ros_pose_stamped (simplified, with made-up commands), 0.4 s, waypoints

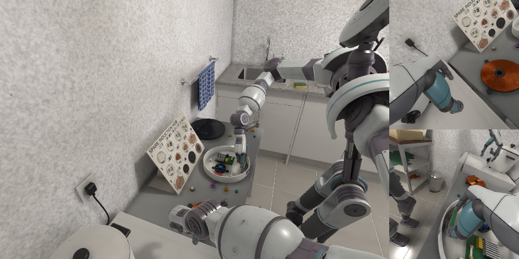R 401 -58 846, -22 0 -98, 3 100 -1, 34, tips 21 21 153, 21 95 154, 9 55 78. L 522 501 955, 1 0 -100, -95 31 -1, 50, tips 21 -10 153, 21 -106 155, 8 -54 93. Base. Camera 301 879 1702, 33 -76 -56, -93 -37 -4
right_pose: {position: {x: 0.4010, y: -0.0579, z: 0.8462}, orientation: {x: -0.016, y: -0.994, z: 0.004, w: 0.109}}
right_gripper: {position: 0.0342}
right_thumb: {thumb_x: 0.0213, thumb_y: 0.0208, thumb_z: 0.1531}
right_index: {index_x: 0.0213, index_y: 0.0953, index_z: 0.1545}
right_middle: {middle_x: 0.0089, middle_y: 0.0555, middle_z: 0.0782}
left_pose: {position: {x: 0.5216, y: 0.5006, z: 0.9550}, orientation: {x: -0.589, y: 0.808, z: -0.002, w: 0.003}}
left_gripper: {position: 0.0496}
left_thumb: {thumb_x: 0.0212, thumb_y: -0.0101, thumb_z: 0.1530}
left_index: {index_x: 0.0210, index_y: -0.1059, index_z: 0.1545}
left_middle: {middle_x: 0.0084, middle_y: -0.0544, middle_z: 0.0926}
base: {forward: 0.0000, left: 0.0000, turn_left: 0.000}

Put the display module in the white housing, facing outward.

right_pose: {position: {x: 0.4003, y: -0.0583, z: 0.8441}, orientation: {x: -0.009, y: -0.994, z: -0.019, w: 0.110}}
right_gripper: {position: 0.0187}
right_thumb: {thumb_x: 0.0224, thumb_y: 0.0383, thumb_z: 0.1504}
right_index: {index_x: 0.0234, index_y: 0.0777, index_z: 0.1519}
right_middle: {middle_x: 0.0089, middle_y: 0.0555, middle_z: 0.0781}
left_pose: {position: {x: 0.5216, y: 0.5005, z: 0.9548}, orientation: {x: -0.589, y: 0.808, z: -0.002, w: 0.003}}
left_gripper: {position: 0.0494}
left_thumb: {thumb_x: 0.0212, thumb_y: -0.0104, thumb_z: 0.1530}
left_index: {index_x: 0.0210, index_y: -0.1061, index_z: 0.1545}
left_middle: {middle_x: 0.0084, middle_y: -0.0540, middle_z: 0.0918}
